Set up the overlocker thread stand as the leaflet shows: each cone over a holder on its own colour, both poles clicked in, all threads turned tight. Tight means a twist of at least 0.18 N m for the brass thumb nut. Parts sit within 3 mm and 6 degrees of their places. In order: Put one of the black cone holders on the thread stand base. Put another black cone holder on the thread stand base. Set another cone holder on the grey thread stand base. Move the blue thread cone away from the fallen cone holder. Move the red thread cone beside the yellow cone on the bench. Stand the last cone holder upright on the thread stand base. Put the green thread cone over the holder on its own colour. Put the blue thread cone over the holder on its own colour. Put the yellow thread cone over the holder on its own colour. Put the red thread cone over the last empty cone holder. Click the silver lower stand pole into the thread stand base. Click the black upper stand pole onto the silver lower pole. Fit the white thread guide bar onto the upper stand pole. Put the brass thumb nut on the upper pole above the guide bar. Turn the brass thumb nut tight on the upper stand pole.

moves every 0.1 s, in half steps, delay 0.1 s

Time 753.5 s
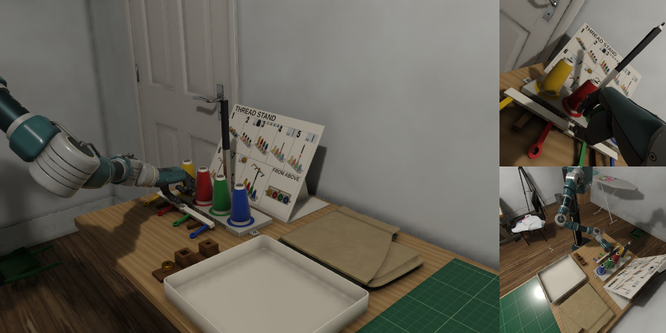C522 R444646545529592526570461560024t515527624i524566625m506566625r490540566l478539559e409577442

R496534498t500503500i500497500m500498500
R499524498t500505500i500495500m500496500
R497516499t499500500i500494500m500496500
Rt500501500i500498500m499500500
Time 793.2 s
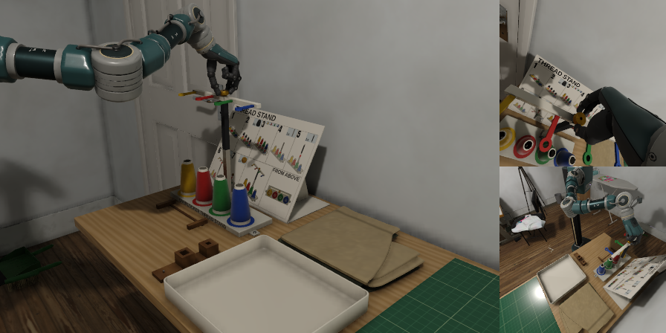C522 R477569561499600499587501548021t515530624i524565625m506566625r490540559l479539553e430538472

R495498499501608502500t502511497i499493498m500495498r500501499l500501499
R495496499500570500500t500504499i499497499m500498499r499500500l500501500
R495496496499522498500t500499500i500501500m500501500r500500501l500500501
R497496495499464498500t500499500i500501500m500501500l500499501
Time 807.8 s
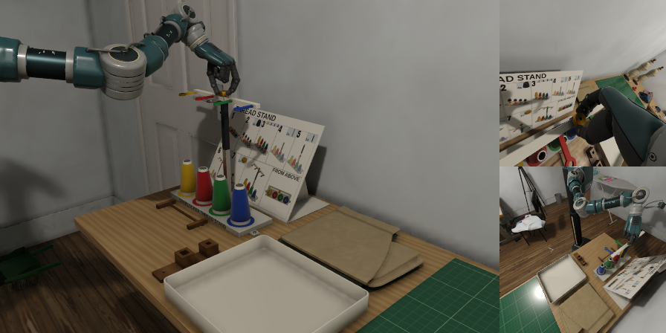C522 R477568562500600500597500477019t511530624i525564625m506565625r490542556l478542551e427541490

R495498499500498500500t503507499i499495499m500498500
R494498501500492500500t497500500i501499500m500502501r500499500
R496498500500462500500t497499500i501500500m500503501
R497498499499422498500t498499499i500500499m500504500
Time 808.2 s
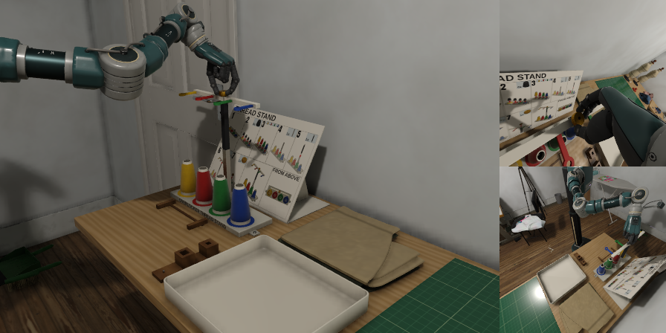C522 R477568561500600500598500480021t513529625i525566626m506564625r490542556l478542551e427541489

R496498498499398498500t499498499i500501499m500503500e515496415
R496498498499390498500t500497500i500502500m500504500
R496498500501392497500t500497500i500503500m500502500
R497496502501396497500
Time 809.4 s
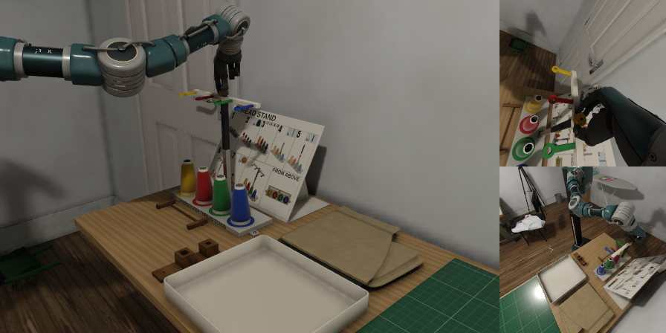C522 R477569562500600500474500597027t515526624i524568625m506568625r490540566l479539559e429537485

Rt500499500i500499500m500499500
Ri500496500m500495500
Ri500496500
Ri500496500m500501500
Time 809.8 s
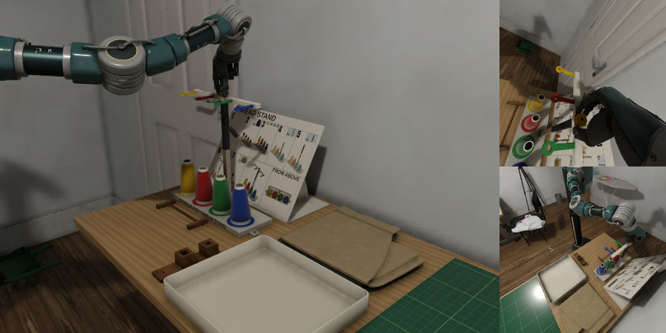C522 R477569561500600499472501596027t515525624i524567625m506567625r490540566l479539559e429537486

Ri500496500
Ri500496500
R496498498t500503500i499499500m500498500
Rt502518495i498492497m500490496r500500498l500500499
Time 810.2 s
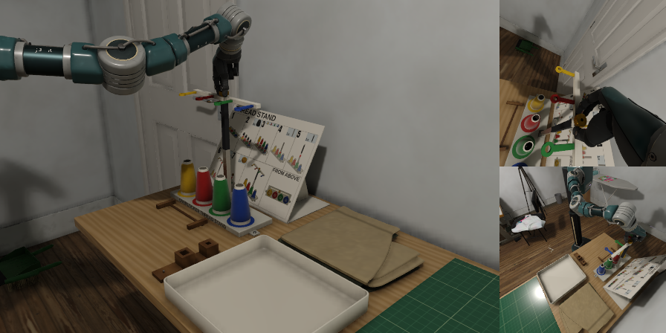C522 R477569561500600499472501596026t515525624i524563626m506568625r490540566l479539559e429537486

Rt504536486i497483493m499481492r500500497l500500498
Rt505541480i497479491m499479490r500500497l501500497
R496496498502502499500t504534485i497482493m500483492r500500497
R496496498502516499500i497481493m500482492r500500497l501501497
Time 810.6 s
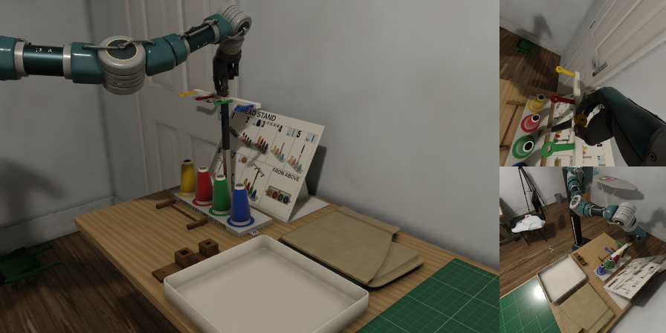C522 R477569561500600499472501596018t516530623i524562625m505565624r490540563l479539557e429537486

R496496498501534502500t503534485r500500497
R498496497501544502500t504536483i496480492m499480491r500500497l500500498
R498496497502548499500t507541479i495479491m500478490r500501497l500500498e506506455
R499494498502548499500t510544475i495477489m501475488l500500498
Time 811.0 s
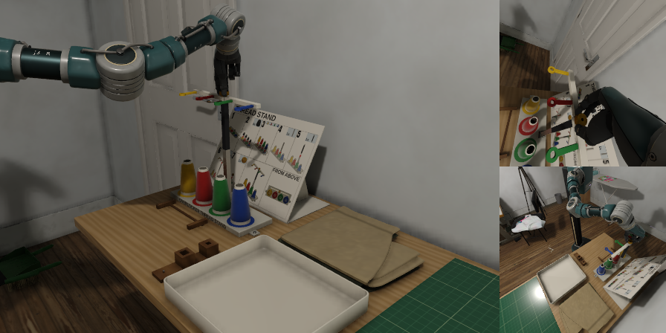C522 R477569561500600499492501600017t512530623i525560625m504565625r490540560l479540554e429540479

R501494497503548501500t512546472i495476488m502474486r500501498l500501498
R501494497503550501500
R504494495502550499500t515546472r499501499l500501499
R502492496500550500500
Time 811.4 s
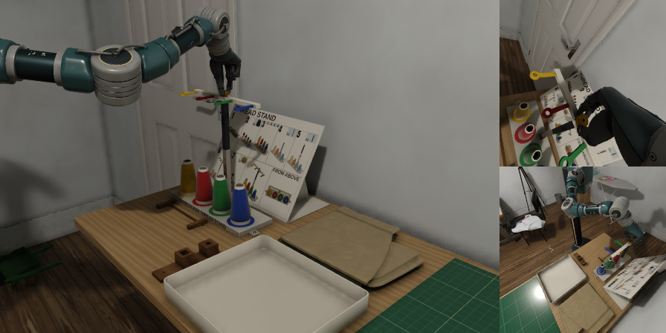C522 R476569562500600500526500597017t508531623i523560625m502565625r491541557l479540552e430540471

R502492496500550500500
R502492496500550500500t518545473m502472485r500501499l500501499
R503492494500550500500
R503492494500536500500t522545473i496479489r500501499
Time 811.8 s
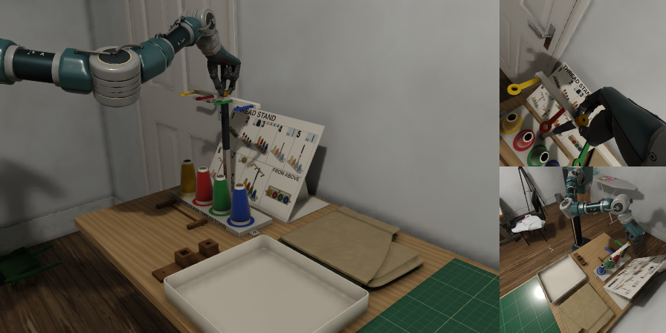C522 R476569562499600500557501582015t504532622i523557624m504566625r490542557l478541551e430540469

hold
R505492492499506498500t521545472i496481490m498469484
hold
hold
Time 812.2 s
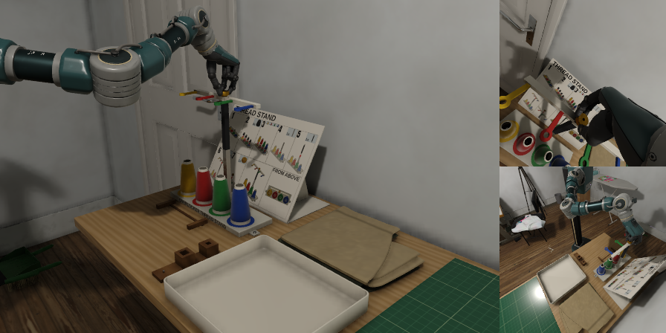C522 R476569562500600500568500573014t507532622i525556624m507568625r490543556l478542551e430540469

hold
Rt498529481i498478489m498473485
Rt499525485m498477487
R495492480499496498500t497518491i499482492m498483491r500500501l500499501
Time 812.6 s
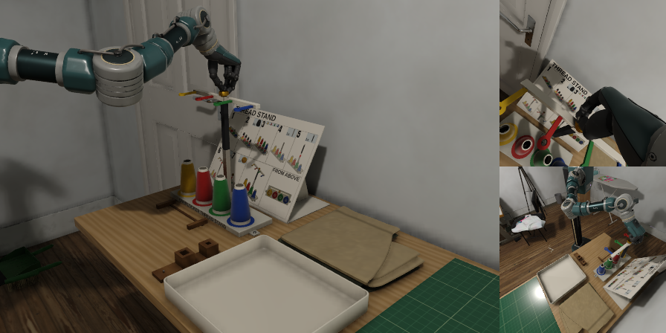C522 R477569564500600500568500573000t525551616i521556623m507558624r490543556l478542551e430540470

R498492480499488498500t493496502i500497498m499496497r500498506l501498505
R499494482497484499500t490475507i502509501m499507500r500498505l500499505
R500494484497482499500t489471508i501511501m497510500r500498508l501499506
R501498486497486499500t488468509m499508500l500500503
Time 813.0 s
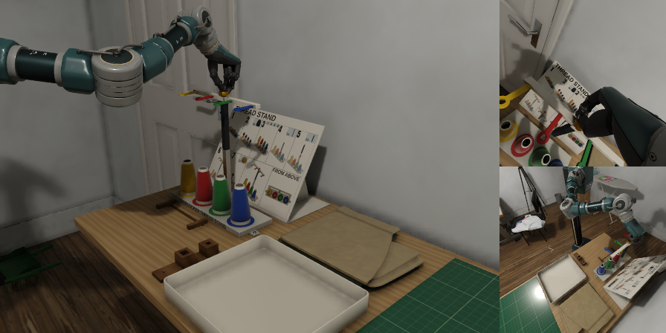C522 R477569563500600501563499578000t526553616i522561625m508563625r490541560l478540555e430540468

R501506490497490499500t488468507m499505500r500500504
Rt491473503m500501500l500500502
R499510503498494501500t499496500i500499500m500499500
R498506501498472501500t502506499
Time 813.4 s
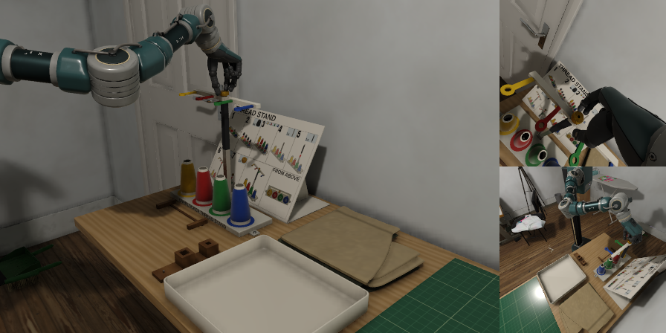C522 R477568560501600500557499582038t512518625i524571626m506571625r490540566l478540558e430540468

R495498499497442499500t503509500l501499501
R496496498498426497500
R496498500499422498500t501501500i500498499m500499500
R496500500499420498500t501502500i500497500
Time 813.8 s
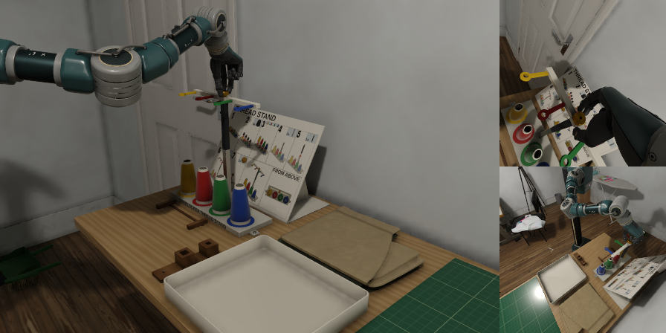C522 R477569561500600499525501597031t514524624i524570626m506570625r490540566l479539560e430540471

R496500500499422498500t501510498i500493499m500495499r500500498l500500498
R495500499499446498500t502520495i499490498m499491497r500500497l500500497
Rt500499500i500501500m500500501r500500501l500500501
Ri500503500r500500502l500500501
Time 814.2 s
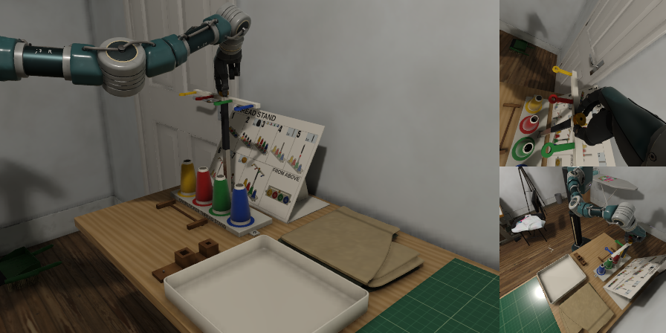C522 R477569562500600500474500597022t515529624i524565625m506566624r490540564l479539558e429537485

Rt499501500i500499499m501500500
R496498498500500500500t502524492i498487496m500488495r500500498l500500499
Rt505542480i497477492m499479490r500500497l501500497
R495498499t505541479i497477492m499479490r500500497
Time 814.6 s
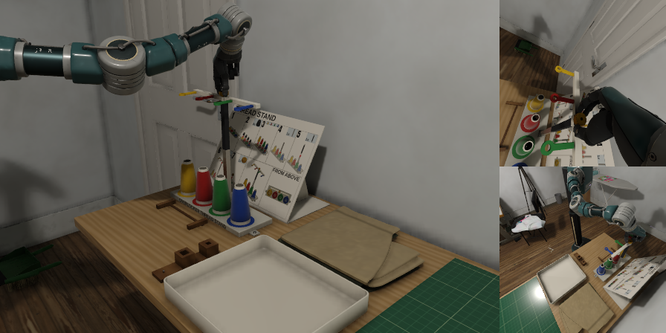C522 R477569561500600499472501596021t515530624i523565625m507566625r490540566l479539559e429537486

Rm499479490r500500497l501501497
R496496498502514499500r500500497
R496496498502530499500t506544474i496476489m497477488r500500497l500500498e506508464
R495496496500540500500t507546472i496475489m497476488r500500497l500500498
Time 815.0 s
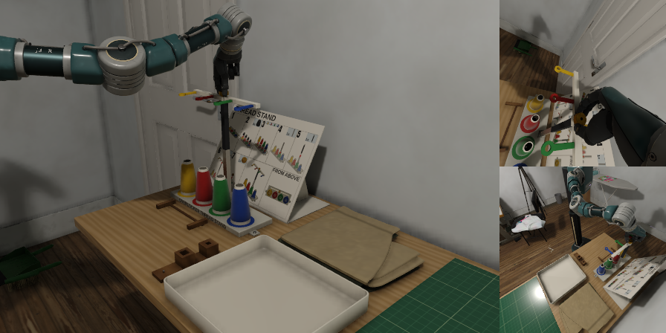C522 R477569562500600500476500597019t515531623i524564625m508566625r490540562l479540555e429538484

R496496498500542500500m499475487l500500498
R498494501503542501500i494475489m506479489r500501497l500501498
R494494501503542501500
R491494501500542500500t509542474i487476488l500501498
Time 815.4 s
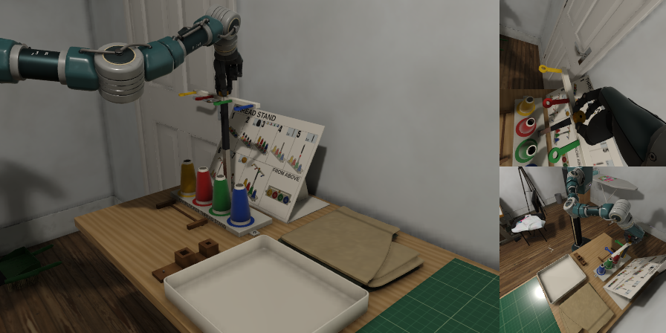C522 R478569561500600500505500600012t513534622i532561624m502562624r490540558l479540553e430540475

R497492502500542500500t511541474i490478490m506481490r499501499
R498492501502542499500
R498492501502540499500
R498492501500528500500t515540475r500502499l500501500
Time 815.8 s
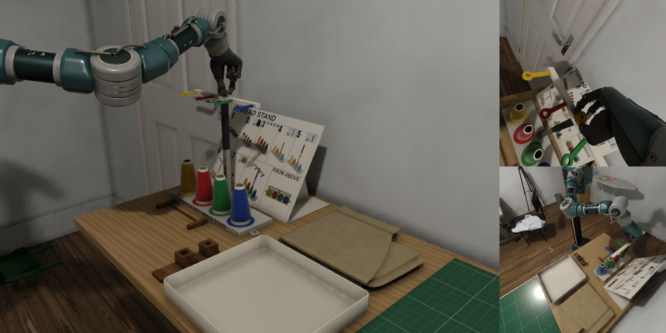C522 R477569561500600500535500594011t506536621i529561624m501563624r490541557l478541551e430540469

R498492501500514500500
hold
hold
R499492498499516498500
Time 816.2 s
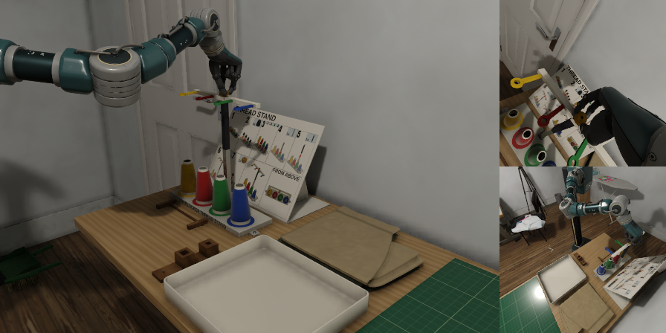C522 R477569561500600500546500589011t504536621i529560624m502564624r490543556l478542551e430540468

R499492498500530500500
R499490498500538500500
R499490498500540500500t520540476i492481491m503476488
R501490497500540500500
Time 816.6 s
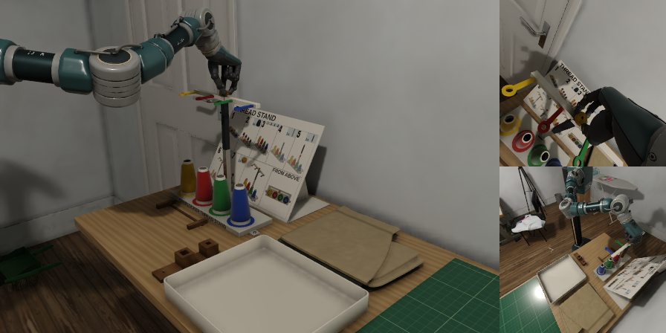C522 R477569561500600500560500580010t501537620i528559624m502565624r490543556l478542551e430540468

R501490497500538500500e501494518
R501490497499526498500t524539476i492485492m502474486e501492513
hold
hold
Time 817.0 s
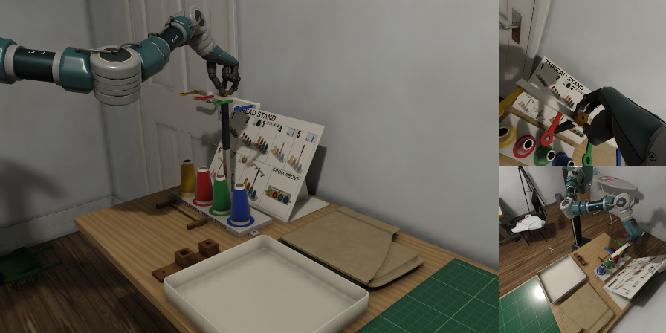C522 R476570562500600501577499563008t499539619i528556623m503567625r490543556l478542551e430540469

Rt527539476
Rt522532484i494487494m503479491
R504488495t508511497i498496499m502492498
R504484495498504501500t500499500i500501500m499500500
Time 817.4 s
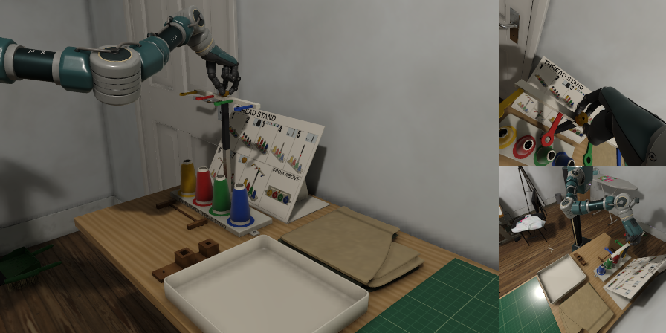C522 R476569562500600500578499563009t499538619i527557623m502567624r490543556l478542551e430539469

R503480494t500499500m499501500
R501478495t500499500i500500499m499502500
R500484496t500497500i500501499m500503500
R496488498t503491501i500506500m501506500r500499502l500499501
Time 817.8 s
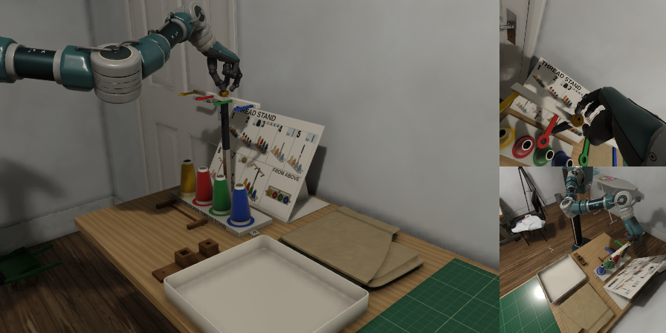C522 R477566561500600500579500562012t499537620i528559624m501568625r490543556l478542551e430539470

R496492500t509485503i500513501m502511500r500498504l501498503
Rt511486504i497512502m503509501r500499503l501497504
Rt510491503m503504500r500499506l501499505
Rt508498502i496501501m503497500r500499507l500499506
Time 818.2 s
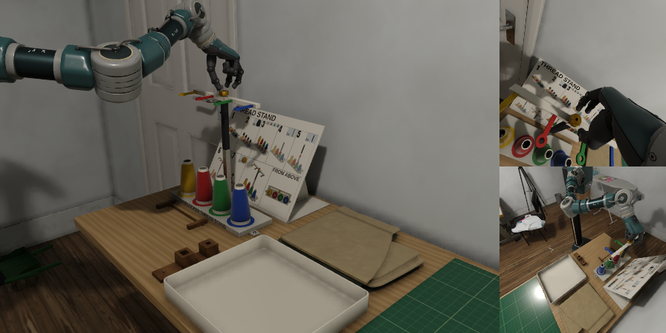C522 R477565561500600500579500562036t507523622i527571625m503578625r490541559l479540554e430538471

Rt505501501i498499500m502495500
hold
Rm500501500
Rt501507499i500497500m500499500r500500499l501500499
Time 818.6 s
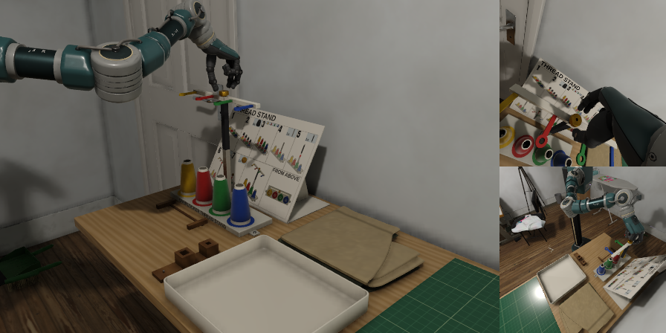C522 R477565561500600500579500562037t515521624i524572625m506574625r490540566l478539560e430538471

Rt501500500i500500501m500498500r499500500l501500500
Rt501504500i500498500r500500499
Rt500497500i500501500m500498500r500500501
hold
hold
